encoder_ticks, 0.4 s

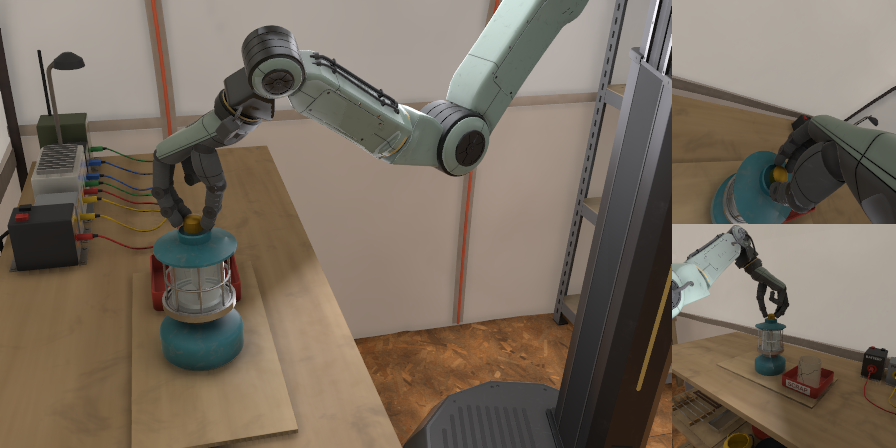R joints -36 32 92 -30 -99 44, 650 299 241, 0 0 -100, 94 -33 0, 25, tips 19 34 149, 31 77 150, 8 78 150, -13 51 67. Torso joints 655. Base. Camera 406 1183 698, 4 -89 -46, -100 -6 2
1642,2410,3090,1708,923,2544,25,19,34,149,31,77,150,8,78,150,-13,51,67,655,0,0,2048

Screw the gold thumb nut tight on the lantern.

1732,2365,3171,1983,1023,2135,32,19,30,149,31,81,150,8,81,150,-13,48,78,655,0,0,2048
